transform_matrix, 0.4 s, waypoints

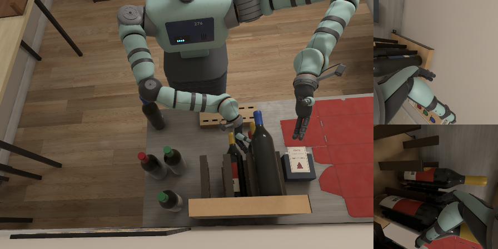R 531 211 230, 75 66 -9, 3 -16 -99, 81, tips 13 -11 103, 18 89 104, 3 89 105. L 560 290 559, 71 -46 53, -60 0 80, 81, tips 12 11 103, 18 -89 104, 3 -89 106. Base. Camera 799 60 1140, -39 -10 -91, 2 99 -12
right matrix: 0.665 0.031 0.746 0.531 -0.733 -0.162 0.661 0.211 0.142 -0.986 -0.085 0.230; gripper: 0.081; thumb: 0.013 -0.011 0.103; index: 0.018 0.089 0.104; middle: 0.003 0.089 0.105
left matrix: 0.373 -0.598 0.709 0.560 0.886 0.005 -0.463 0.290 0.273 0.801 0.532 0.559; gripper: 0.081; thumb: 0.012 0.011 0.103; index: 0.018 -0.089 0.104; middle: 0.003 -0.089 0.106
base: 0.000 0.000 0.000

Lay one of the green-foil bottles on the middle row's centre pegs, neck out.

right matrix: 0.532 -0.129 0.837 0.490 -0.845 -0.011 0.535 0.144 -0.060 -0.992 -0.114 0.240; gripper: 0.080; thumb: 0.014 -0.012 0.102; index: 0.018 0.089 0.105
left matrix: 0.373 -0.598 0.709 0.560 0.886 0.003 -0.464 0.288 0.275 0.801 0.531 0.559; thumb: 0.013 0.010 0.103; index: 0.017 -0.089 0.104; middle: 0.003 -0.090 0.106
